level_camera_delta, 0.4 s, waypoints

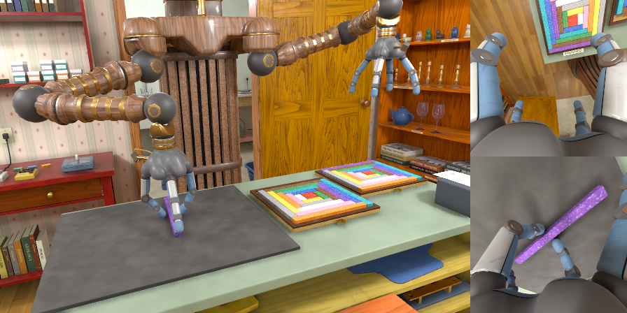R -194 389 849, 0 100 0, 95 0 31, 31, tips 0 -25 179, 145 0 158, 0 25 179, -146 0 157. L 533 121 1233, 0 100 0, -59 0 -81, 195, tips 0 110 179, 110 0 179, 0 -110 179, -110 0 179. Camera 418, -1 27 96, 100 4 0

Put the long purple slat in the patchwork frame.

R500501500500500500489t500506500i500500500m500495500r500500500 L500500500
